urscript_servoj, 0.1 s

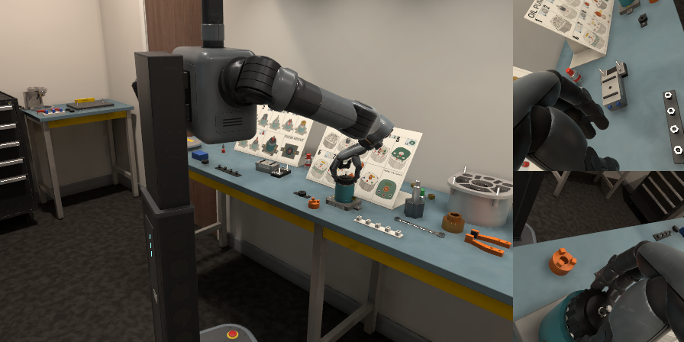R joints 62 27 -64 65 105 -84 -94, 544 -25 925, 0 -1 -100, -74 68 0, 49, tips 17 15 124, 27 81 125, 6 79 125, -13 40 65. L joints -38 60 47 99 105 -86 -66, 296 596 1037, 0 0 -100, -70 71 0, 32, tips 16 -23 124, 26 -70 125, 6 -71 125, -13 -40 66. Torso joints 766. Base. Camera -371 -1119 1443, 42 84 -34, 90 -44 1
servoj([1.0908, 0.4670, -1.1197, 1.1388, 1.8382, -1.4735, -1.6415]) # right
rq_move(126) # right
set_thumb([0.017, 0.015, 0.124]) # right
set_index([0.027, 0.081, 0.125]) # right
set_middle([0.006, 0.079, 0.125]) # right
set_ring([-0.013, 0.040, 0.065]) # right
servoj([-0.6699, 1.0440, 0.8172, 1.7341, 1.8242, -1.4968, -1.1587]) # left
rq_move(171) # left
set_thumb([0.016, -0.023, 0.124]) # left
set_index([0.026, -0.070, 0.125]) # left
set_middle([0.006, -0.071, 0.125]) # left
set_ring([-0.013, -0.040, 0.066]) # left
set_torso([0.766])
set_base([0.000, 0.000, 0.0000])

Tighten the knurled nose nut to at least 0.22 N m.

servoj([0.9927, 0.6377, -1.1082, 1.4063, 1.7832, -1.1744, -1.2081]) # right
rq_move(167) # right
set_thumb([0.019, 0.037, 0.120]) # right
set_index([0.026, 0.069, 0.124]) # right
set_middle([0.006, 0.066, 0.122]) # right
set_ring([-0.013, 0.040, 0.062]) # right
servoj([-0.6686, 1.0457, 0.8174, 1.7315, 1.8250, -1.4981, -1.1592]) # left
rq_move(170) # left
set_index([0.026, -0.071, 0.124]) # left
set_middle([0.006, -0.070, 0.124]) # left
set_torso([0.765])
set_base([0.000, 0.000, -0.0002])
